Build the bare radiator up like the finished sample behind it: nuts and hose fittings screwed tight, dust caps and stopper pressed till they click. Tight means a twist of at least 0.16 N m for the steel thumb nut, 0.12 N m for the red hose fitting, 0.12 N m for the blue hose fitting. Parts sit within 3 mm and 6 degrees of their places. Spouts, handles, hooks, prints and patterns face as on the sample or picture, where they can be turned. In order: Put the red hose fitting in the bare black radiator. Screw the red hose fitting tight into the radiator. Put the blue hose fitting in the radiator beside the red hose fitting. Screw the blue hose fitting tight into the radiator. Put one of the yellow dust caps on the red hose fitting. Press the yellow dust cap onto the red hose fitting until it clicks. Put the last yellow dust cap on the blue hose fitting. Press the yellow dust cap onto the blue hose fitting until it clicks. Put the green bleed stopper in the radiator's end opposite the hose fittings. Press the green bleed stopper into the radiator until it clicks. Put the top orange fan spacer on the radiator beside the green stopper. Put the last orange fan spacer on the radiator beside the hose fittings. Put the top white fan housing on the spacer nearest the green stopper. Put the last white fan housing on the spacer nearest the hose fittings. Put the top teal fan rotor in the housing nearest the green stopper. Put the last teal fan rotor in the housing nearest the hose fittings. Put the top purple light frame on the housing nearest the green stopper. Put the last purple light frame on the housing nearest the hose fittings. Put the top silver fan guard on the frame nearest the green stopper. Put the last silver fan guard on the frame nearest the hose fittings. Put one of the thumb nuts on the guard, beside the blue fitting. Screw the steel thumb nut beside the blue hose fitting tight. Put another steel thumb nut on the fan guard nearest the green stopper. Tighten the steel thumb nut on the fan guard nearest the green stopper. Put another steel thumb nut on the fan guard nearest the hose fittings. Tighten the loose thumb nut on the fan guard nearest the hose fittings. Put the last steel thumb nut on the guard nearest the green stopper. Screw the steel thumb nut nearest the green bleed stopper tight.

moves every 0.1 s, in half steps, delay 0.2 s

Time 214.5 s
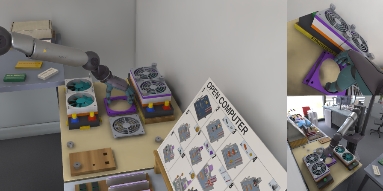C533 R481703555500600499597500524070t515504624i521589625m504589625r488590621l473592608e385614505

R485498494
R483498495
R485494494
R485490494
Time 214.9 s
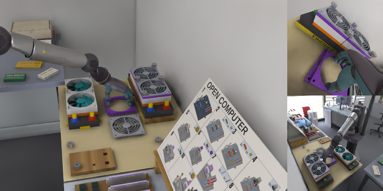C533 R479704555500600500597500524070t515504624i521589625m504589625r488590621l473592608e384613505

R488480494
R492474496
R498478497
hold
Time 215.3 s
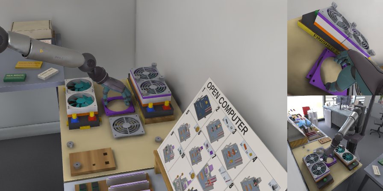C533 R477703554500600500597500524070t515504624i521589625m504589625r488590621l473592608e382612504

hold
R499496498
hold
hold
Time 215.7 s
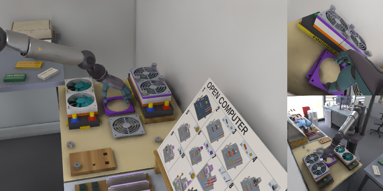C533 R477701554500600500597500524070t515504624i521589625m504589625r488590621l473592608e382611503

hold
R500496497499500498500t500494500i500506500m500506500r500506500l500505498
R503494495498498497500t500483498i500513500m500518500r500514500l499513494
R506488495493498495500t500476494i500527492m500528493r500526493l500520488
R508484494489496493500t499478492i500522491r500522493
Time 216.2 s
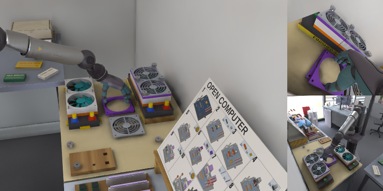C533 R477700554500600499597500524077t515501625i521593626m504593625r488593622l472594607e382611503

R508484494489496493500
R506488495491498495500
Rt500498498r500502499l499504497
R502496496
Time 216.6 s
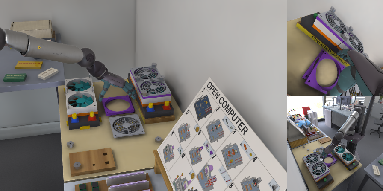C533 R478698553504600494597498526096t515477617i521617617m504618618r488618615l473610598e381611504

Rl499504497
Rl499503497
hold
R499498498
R499502498
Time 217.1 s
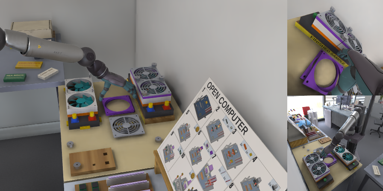C533 R479698553505600492597497526096t515476616i521618617m504618618r488619614l472614595e380612505

R499510498500498500500
R499524498
R499536498
R499542498
R499536498
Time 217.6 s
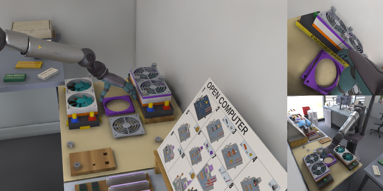C533 R479699553505600492596497526096t515476616i521618617m504618618r488619614l472613596e381612505

R498526497
hold
hold
hold
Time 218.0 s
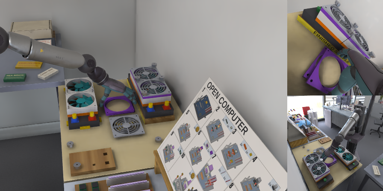C533 R479705553505600492596497527096t515476616i521618617m504618618r488619614l472613596e382614508

hold
Rt500504503i500495503m500495503r500494504l500495504
hold
Ri500495503m500495503r500494503
Rt500503502i500496503m500495503r500495503
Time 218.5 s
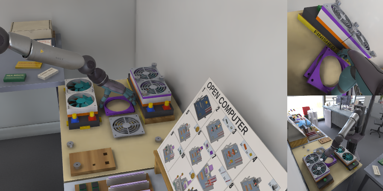C533 R479706553505600492596497527096t515477617i521616618m504616620r488616616l472610598e382614508

Rt500501501i500501500m500501500r500496502l500499501
Rt500503500i500499500m500500499
Rt500505501i500498500m500500499r500499500
Ri500497501r500498501
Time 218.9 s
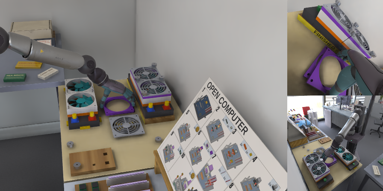C533 R479706553505600492596497527096t515479619i521614620m504613622r488611619l472607600e382614508

R500492497t500506502i500494503m500496502l500497502
R500480497r500497501
R500458497t499505502r500496501
R499432498
R494406499t498505501
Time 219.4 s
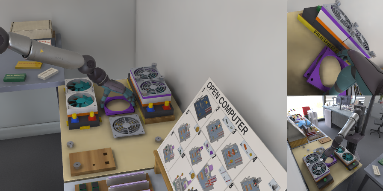C533 R479705553505600492596497527096t516482619i521613620m504613622r487612619l472605602e382614507

R490384503500502500500
R469380512
R437394527e446472479
R404424540500502500500
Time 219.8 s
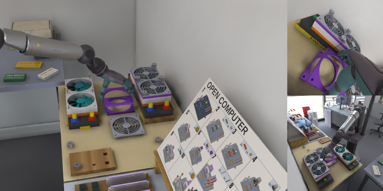C533 R478692553505600492596497526096t516482619i521613620m504613622r487611619l472604602e379610503

R383454548
R371480553500502500500
R369492554
R372502554500502500500
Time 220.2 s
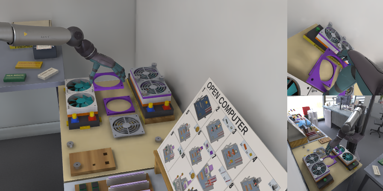C533 R466678559505600492597497525096t516482619i521613620m504613622r487611619l472604602e369606500

R378510552t497505501r501498501
R400520540
R430526527500502500500
R460524514
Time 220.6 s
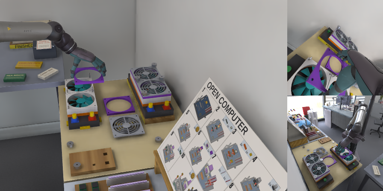C533 R445678568505600492597497524096t515482619i521613620m504613622r487611619l472604602e359604498

R482516504r500496501
R493506501
hold
hold
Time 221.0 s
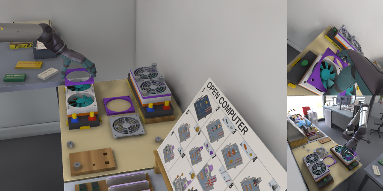C533 R436682572505600492597497523096t514482619i521613620m504613622r488611620l472604602e354605500

hold
R499500498497500500500t499504501i500494502r500498501
R499504498496498498500
R499508498492498496500
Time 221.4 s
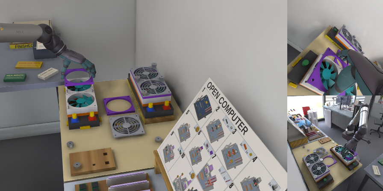C533 R436683572505600492597497523096t514482619i521613620m504613622r488610620l472604602e354605500

R498512497492498496500
R498514497
R499518498t500505502r500497501
R499522498
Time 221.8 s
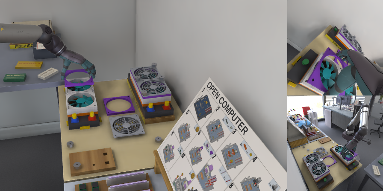C533 R435684572507599489597496524096t515482619i521613620m504613622r488611620l472604602e354606501

R499528498
R499530496
R500530497
R500520497
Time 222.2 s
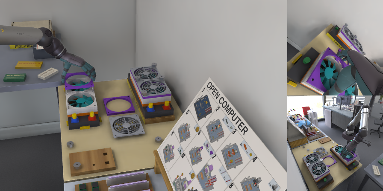C533 R435688572507599488597496524096t515482620i521613620m504613622r488610620l472604602e354607503

R499510498
hold
hold
Rt499503501i500495502m500498500
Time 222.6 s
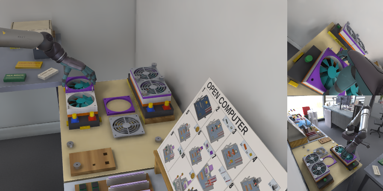C533 R436692572507599488597496525096t515482620i521613620m504613622r488610620l472604602e354608505

Rt500501500i500498501m500499500r500499500
Rt500499499i500501499m500501499r500501499l500501499
Rt500497498i500503498m500503498r500503498l500503498
Rt500495497i500505496m500505496r500505497l500504497
Rt501495497m500505497r500508495l500510493
Rt497497498i500502498m500503498r500506496
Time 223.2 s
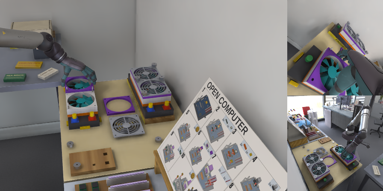C533 R435692572507599488597496525096t515479618i521615619m504615621r487613618l473604602e354608505

Rt499499499r500503498
R500496497i500499501l499505496
R500486497
R500472497500498500500
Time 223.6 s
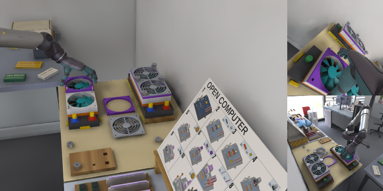C533 R435692572507599488597496525096t514475616i521618616m504619618r487619614l473613596e354608505

R500458497500490500500
R505454493501478502500
R519462488501468504500
R533472484501460504500
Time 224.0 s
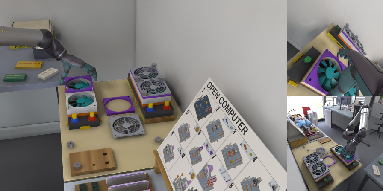C533 R436688572507599488596496527096t515475616i521618617m504619618r487619614l472616594e354607503

R547484479501456504500
R556492477502454503500
R560498473504454505500
R562500472504454505500
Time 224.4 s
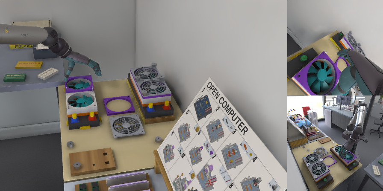C533 R441683570507599489588499548096t515475616i521617617m504619618r487619614l472616594e360603496

R565500472502454503500
R565500472502454503500
R565500472503454500500
R563502471503454500500
